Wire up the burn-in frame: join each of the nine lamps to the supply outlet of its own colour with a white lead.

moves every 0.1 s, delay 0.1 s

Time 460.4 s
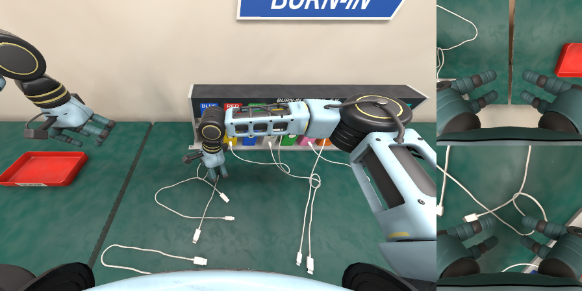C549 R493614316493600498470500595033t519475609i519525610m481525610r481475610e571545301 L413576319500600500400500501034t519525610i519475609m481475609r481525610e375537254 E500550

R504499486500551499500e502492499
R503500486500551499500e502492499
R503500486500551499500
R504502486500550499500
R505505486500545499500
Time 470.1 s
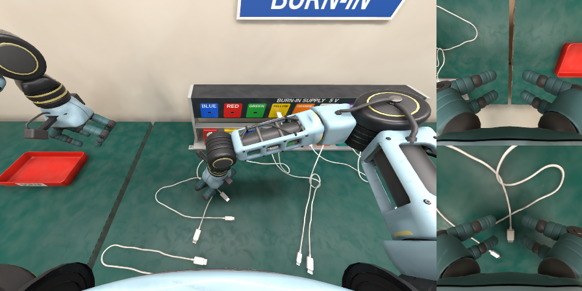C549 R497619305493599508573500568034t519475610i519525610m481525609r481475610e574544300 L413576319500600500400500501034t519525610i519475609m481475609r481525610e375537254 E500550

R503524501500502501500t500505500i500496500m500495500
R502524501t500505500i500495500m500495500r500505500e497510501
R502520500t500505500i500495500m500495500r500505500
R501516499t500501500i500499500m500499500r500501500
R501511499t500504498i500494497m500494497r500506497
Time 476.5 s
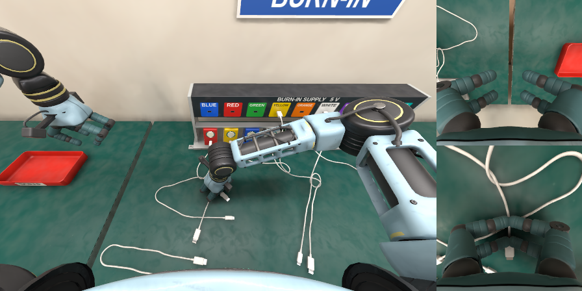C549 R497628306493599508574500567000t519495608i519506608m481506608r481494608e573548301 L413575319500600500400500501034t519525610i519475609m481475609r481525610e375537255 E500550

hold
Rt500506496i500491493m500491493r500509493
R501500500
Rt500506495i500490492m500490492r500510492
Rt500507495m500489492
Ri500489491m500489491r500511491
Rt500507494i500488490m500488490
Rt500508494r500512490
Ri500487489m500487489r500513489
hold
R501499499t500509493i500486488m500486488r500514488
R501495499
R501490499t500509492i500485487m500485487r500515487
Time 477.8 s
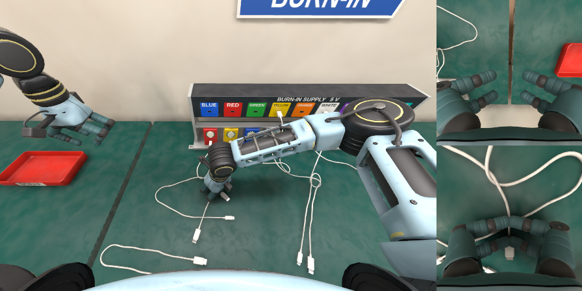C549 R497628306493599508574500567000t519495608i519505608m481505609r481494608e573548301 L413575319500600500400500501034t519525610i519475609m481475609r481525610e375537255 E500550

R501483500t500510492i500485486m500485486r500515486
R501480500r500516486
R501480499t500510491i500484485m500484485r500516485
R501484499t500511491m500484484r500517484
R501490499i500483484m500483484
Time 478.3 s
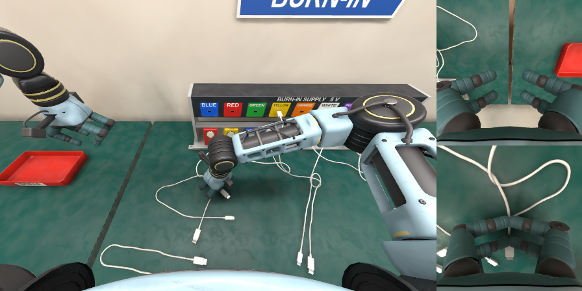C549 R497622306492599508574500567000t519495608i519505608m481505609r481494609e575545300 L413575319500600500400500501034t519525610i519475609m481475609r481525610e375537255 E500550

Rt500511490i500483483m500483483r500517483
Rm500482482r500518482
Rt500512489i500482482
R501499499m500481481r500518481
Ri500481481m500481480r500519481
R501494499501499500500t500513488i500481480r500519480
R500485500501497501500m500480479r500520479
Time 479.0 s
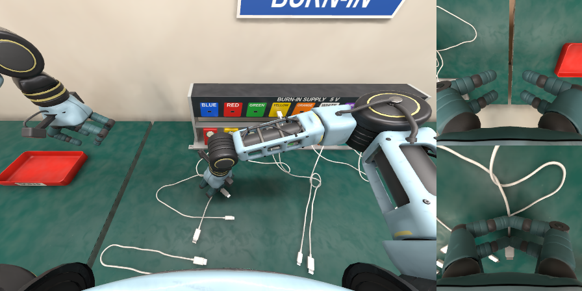C549 R497620306493599508574500567000t519495608i519505608m481505609r481494609e575544300 L413575319500600500400500501034t519525610i519475609m481475609r481525610e375537255 E500550

R500475502501491501500i500480479m500480478
R499467505501482501500t500514487i500480478r500520478
R498464508500471501500m500479477r500521477e506484496
R498464511500462500500i500479477
R497466513500456501500
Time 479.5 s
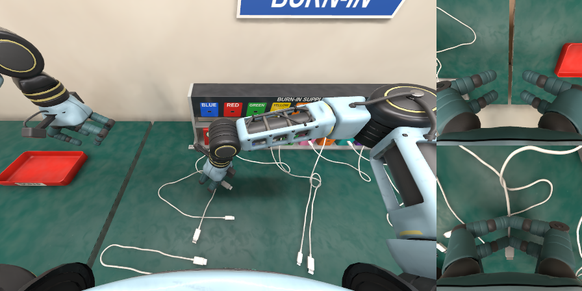C549 R497610308490599507559500581000t519495608i519505608m481505609r481495609e577540299 L413575319500600500400500501034t519525610i519475609m481475609r481525610e375537255 E500550

R497468515500452501500
R497469515500451501500m500479476
R496470515500450501500
R496470515500450501500
R496471515500450501500e491498502
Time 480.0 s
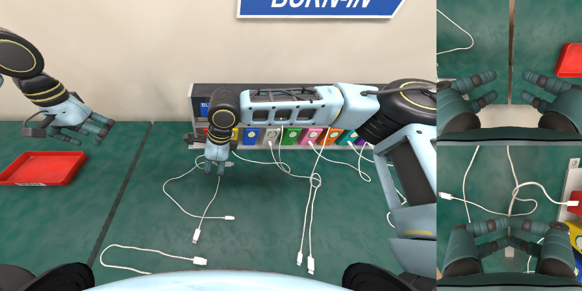C549 R495597314487599498492501600000t519495608i519505608m481505609r481495609e577538299 L413575319500600500400500501034t519525610i519475609m481475609r481525610e375537255 E500550

R496471515500450502500e487497503
R496471515500450502500e484496503
R496470515500451501500
R496471515500450501500
R496471515500450501500
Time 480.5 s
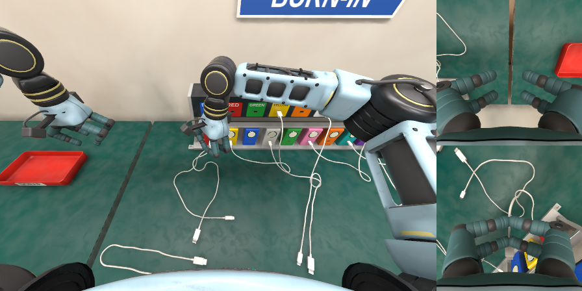C549 R493586320489599490437500578000t519495608i519505608m481505609r481495609e573537300 L413575319500600500400500501034t519525610i519475609m481475609r481525610e375537255 E500550

R496471516499450501500
R496475519499451501500
R496481526499452500500e463494501
R497492531500459500500
R498505534500470500500
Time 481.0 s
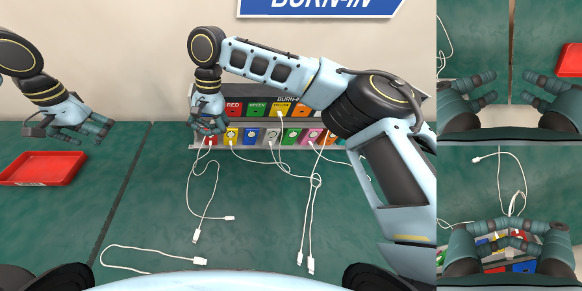C549 R492577328496599483403500523000t519495608i519505608m481505609r481495609e562536301 L413574319500600500400500501034t519525610i519475609m481475609r481525610e375537255 E500550

R500513531
R501516525500492500500
R501513518501497500500
R501509510
R501505505
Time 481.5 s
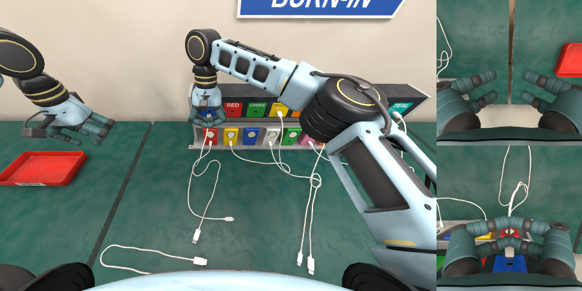C549 R492581339500598482400500503000t519495608i519505608m481505609r481495609e552538301 L413575318500600500400500501034t519525610i519475609m481475609r481525610e375537254 E500550

hold
hold
hold
hold
R501499499
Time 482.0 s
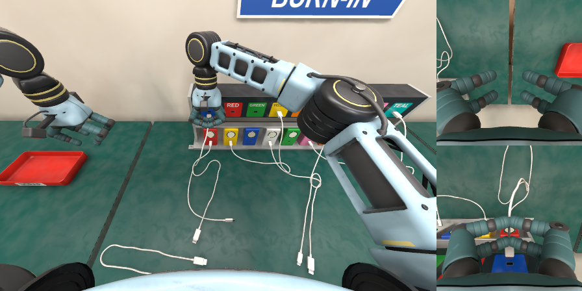C549 R492582340500599483400500503000t519495608i519505608m481505609r481495609e551538301 L413575318500600500400500501034t519525610i519475609m481475609r481525610e375537254 E500550

hold
hold
R501499501
R502499504
R502500506
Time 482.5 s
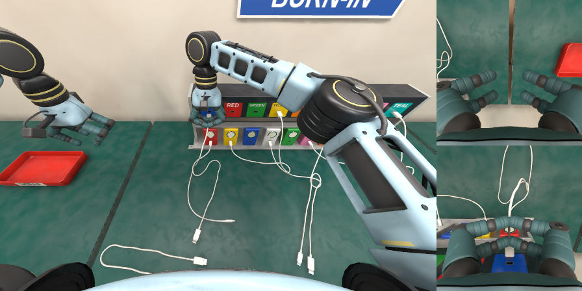C549 R491582340500599483400500503000t519495608i519505608m481505609r481495609e551538301 L413575318500600500400500501034t519525610i519475609m481475609r481525610e375537254 E500550

R502500506
R501501505
R501502505
R501502504
R501501503
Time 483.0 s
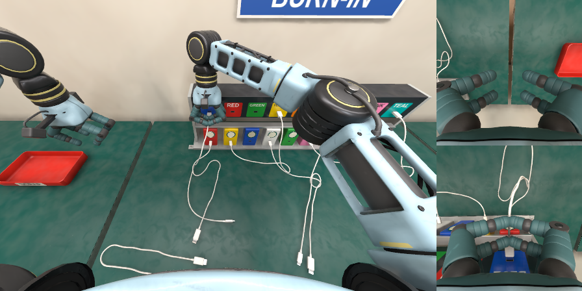C549 R492583343500599483400500503000t519495608i519505608m481505609r481495609e548539301 L413575318500600500400500501034t519525610i519475609m481475609r481525610e375537254 E500550

R501500503
R501500504
R502500505
R502499506
R502499507
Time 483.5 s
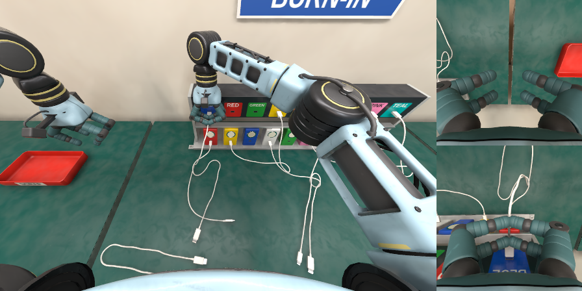C549 R492583345500599483400500503000t519495608i519505608m481505609r481495609e546539301 L413575319500600500400500501034t519525610i519475609m481475609r481525610e375537255 E500550

R502499507
R502500507
hold
hold
Rr500521476
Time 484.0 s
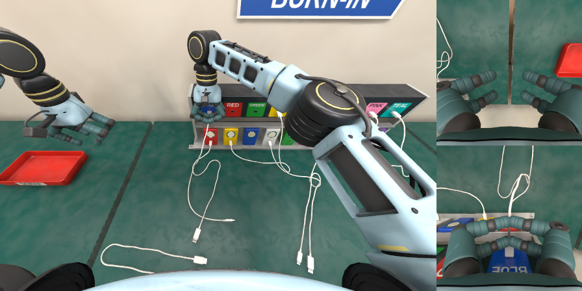C549 R492583346500599483400500503000t519495608i519505608m481505609r481494609e544539301 L413575319500600500400500501034t519525610i519475609m481475609r481525610e375537256 E500550

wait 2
R502500501t500511489i500482481m500482480r500518480
Rt500500496i500495492m500495491r500506491
R502499500t500486501i500513500m500513499r500488499
Rt500484502i500520502m500520501r500481501
R501498499t500484503m500522502r500478502
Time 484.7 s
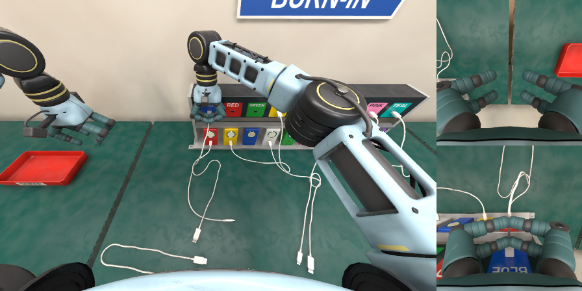C549 R492583346500599483400500503005t519488607i519509607m481509606r481491607e545539301 L413575319500600500400500501034t519525610i519475609m481475609r481525610e375537255 E500550

R501499496t500490501m500517502r500486502
R500498490m500506500r500494500
R501497482501500500500i500502500m500500501r500499500
R501497471501498500500e526496502
R502497461502495500500
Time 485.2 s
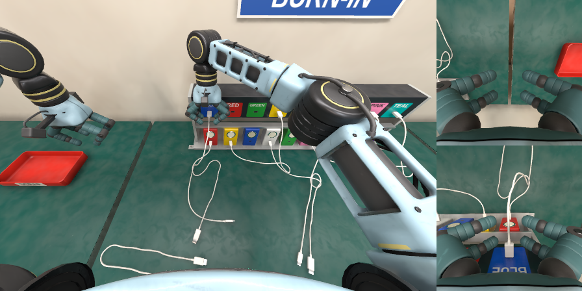C549 R492582343500599484400500503033t519475609i519525610m481525609r481475609e549538301 L413575318500600500400500501034t519525610i519475609m481475609r481525610e375537254 E500550

R501500451502485501500
R500504445501474501500
R499510447501463501500
R499514454501456500500e509506501
R498517461500452500500e503507501
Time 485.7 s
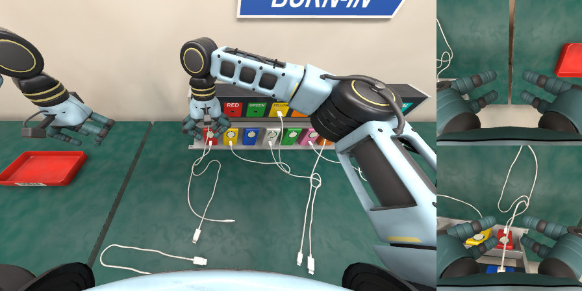C549 R491584325503599487403500475034t519475609i519525610m481525610r481475609e559539302 L413575319500600500400500501034t519525610i519475609m481475609r481525610e375537255 E500550

R498519466500450500500e501508501
R498520468500450501500e501507501
R499520469500450501500e502509501
R499520470500450502500m500500499e501508501
R499519470500450502500e500509501
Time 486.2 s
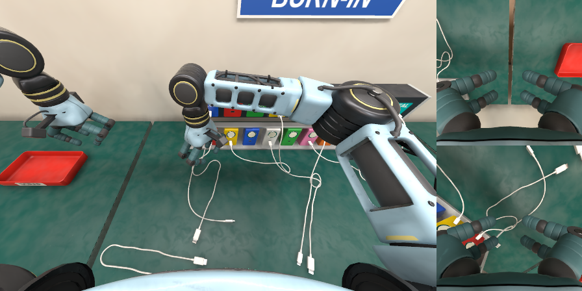C549 R490590314509599492434500425034t519475609i519525610m481525610r481475609e560541302 L413575319500600500400500501034t519525610i519475609m481475609r481525610e375537255 E500550

R498519470500450502500
R498519470500450502500
R498520470500450502500
R499520470500450502500
R499520470500449502500
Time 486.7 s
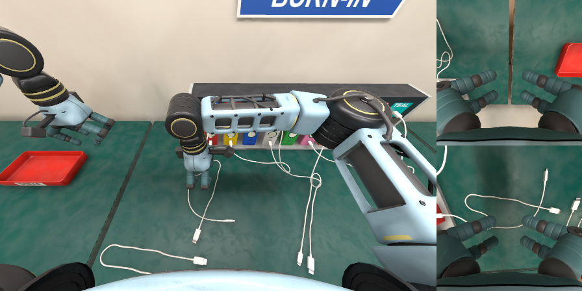C549 R489599302510600500503500400034t519475609i519525610m481525609r481475609e560545302 L413574319500600500400500501034t519525610i519475609m481475609r481525610e375537255 E500550

R499520470499449502500
R499519470499450501500e498509501
R499520470499450501500e497507500
R499520470499450501500
R498522470499451501500
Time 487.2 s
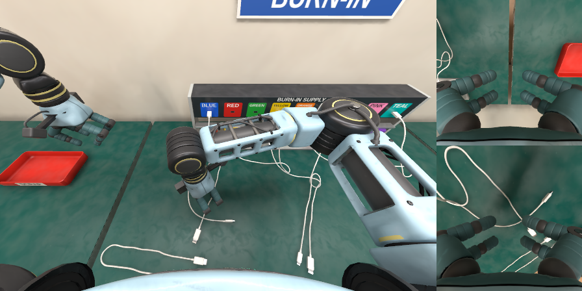C549 R488607291506600505565500424034t519475609i519525610m481525609r481475609e559549303 L413575319500600500400500501034t519525610i519475609m481475609r481525610e375537255 E500550

R498521472498457501500
R498521474498465501500
R498519478498477501500
R498517483499487501500
R499512489
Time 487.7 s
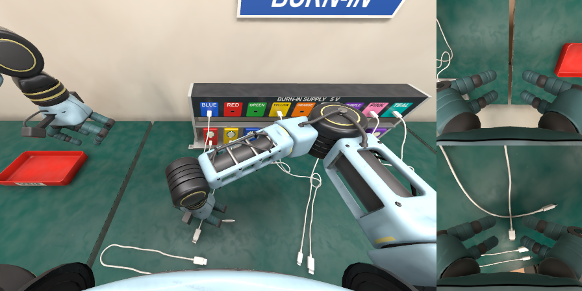C549 R486615281502600505594499465034t519475609i519525610m481525609r481475609e557553303 L413574319500600500400500501034t519525610i519475609m481475609r481525610e375537255 E500550

R499508493
hold
hold
hold
hold
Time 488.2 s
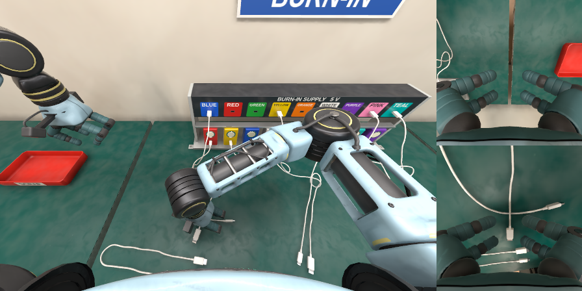C549 R486618279502600505595500468034t519475609i519525610m481525609r481475609e556554303 L413575319500600500400500501034t519525610i519475609m481475609r481525610e375537255 E500550

R502509500502500500500t500505500i500496500m500495500r500505500
R502518500503500499500
R503524500504501498500t500505500i500496500m500495500r500505500
R502524500505501498500t500505500i500494500m500495500r500505500
R502520499t500502499i500496498m500497499r500503499
R501515499t500507496i500489494m500490494r500510494
